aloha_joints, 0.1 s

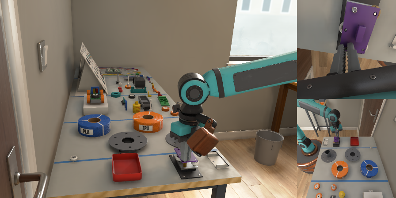R joints 9 -3 109 0 73 -128, 611 -83 61, 0 0 -100, -87 -50 0, 6. Base. Camera 818 615 494, -11 -94 -32, -99 10 4
[0.150, -0.052, 1.906, 0.000, 1.280, -2.243, 0.06, 0.000, 0.000, 0.000]

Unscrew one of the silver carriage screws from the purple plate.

[0.151, -0.050, 1.907, 0.003, 1.280, -2.833, 0.00, 0.000, 0.000, 0.000]
